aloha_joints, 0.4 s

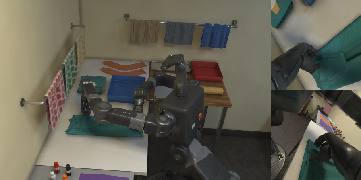R joints 84 24 -83 122 99 -49 -24, 264 97 33, -13 25 -96, -39 88 28, 33, tips 15 22 124, 20 71 125, 4 70 125, -12 66 122, -28 70 109. L joints 104 23 -93 60 91 -88 -25, 608 189 45, -21 54 -81, -41 70 58, 33, tips 16 -22 124, 21 -71 125, 4 -70 125, -13 -69 122, -28 -71 110. Torso joints 182. Base. Camera -408 1339 1246, 42 -72 -55, -85 -52 4
[1.822, 0.397, -1.627, 1.054, 1.594, -1.535, -0.437, 0.35, 0.016, -0.022, 0.124, 0.021, -0.071, 0.125, 0.004, -0.070, 0.125, -0.013, -0.069, 0.122, -0.028, -0.071, 0.110, 1.460, 0.415, -1.441, 2.122, 1.720, -0.848, -0.425, 0.34, 0.015, 0.022, 0.124, 0.020, 0.071, 0.125, 0.004, 0.070, 0.125, -0.012, 0.066, 0.122, -0.028, 0.070, 0.109, 0.182, 0.000, 0.000, 0.000]

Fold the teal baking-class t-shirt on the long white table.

[1.797, 0.462, -1.582, 1.124, 1.605, -1.450, -0.425, 0.32, 0.015, -0.023, 0.124, 0.021, -0.069, 0.125, 0.004, -0.070, 0.125, -0.012, -0.070, 0.121, -0.028, -0.071, 0.110, 1.538, 0.381, -1.482, 2.120, 1.684, -0.898, -0.348, 0.31, 0.015, 0.024, 0.124, 0.021, 0.069, 0.126, 0.004, 0.069, 0.125, -0.012, 0.070, 0.122, -0.028, 0.072, 0.109, 0.185, 0.000, 0.000, 0.000]
